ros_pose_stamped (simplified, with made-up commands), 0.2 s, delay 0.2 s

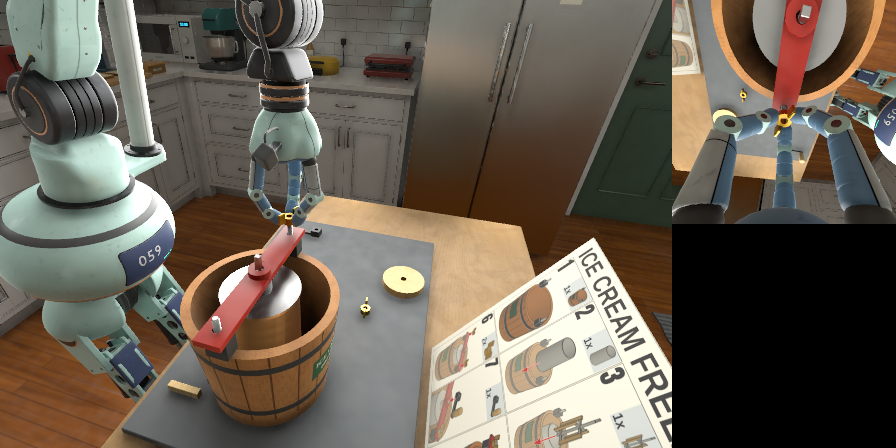R 432 -73 240, 1 -4 -100, -94 35 -2, 12, tips 0 -15 146, 14 7 146, -9 6 146. Base. Camera 616 -480 499, -23 82 -53, 96 28 2
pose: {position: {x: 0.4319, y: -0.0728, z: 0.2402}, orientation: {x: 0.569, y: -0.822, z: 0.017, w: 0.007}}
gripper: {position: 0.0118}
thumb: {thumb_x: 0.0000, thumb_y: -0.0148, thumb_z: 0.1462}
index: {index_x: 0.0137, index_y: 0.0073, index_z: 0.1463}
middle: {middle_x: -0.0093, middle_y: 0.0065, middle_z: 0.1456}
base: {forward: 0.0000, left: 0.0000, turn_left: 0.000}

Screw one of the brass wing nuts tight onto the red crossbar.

pose: {position: {x: 0.4313, y: -0.0723, z: 0.2363}, orientation: {x: 0.570, y: -0.822, z: 0.019, w: 0.006}}
gripper: {position: 0.0000}
thumb: {thumb_x: 0.0010, thumb_y: -0.0038, thumb_z: 0.1412}
index: {index_x: -0.0003, index_y: -0.0027, index_z: 0.1383}
middle: {middle_x: -0.0003, middle_y: 0.0015, middle_z: 0.1406}
